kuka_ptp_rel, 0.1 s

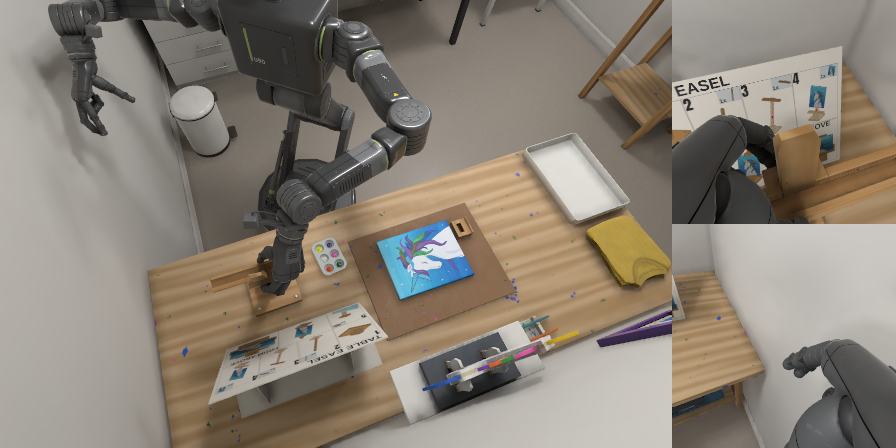R joints 64 80 -38 121 -90 74 -126, 408 -290 401, 0 44 -90, 100 -9 -4, 96, tips 15 -12 123, 23 106 124, 6 106 125, -10 40 66, -22 39 60. L joints 99 46 -95 78 -100 60 -88, 639 243 328, 16 -57 -81, -74 -61 28, 45, tips 14 -17 124, 24 -77 125, 7 -77 125, -10 -42 56, -22 -41 51. Torso joints 360. Base. Camera 820 499 1145, -40 -16 -90, -37 93 -1

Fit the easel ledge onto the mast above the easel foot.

R: PTP_REL {A1 -0.12, A2 0.07, A3 -0.05, A4 0.05, A5 -0.04, A6 -0.16, A7 -0.01}
L: PTP_REL {A1 -1.04, A2 0.23, A3 -1.84, A4 1.36, A5 -1.56, A6 -2.30, A7 2.19}
L: GRIP(30.7)
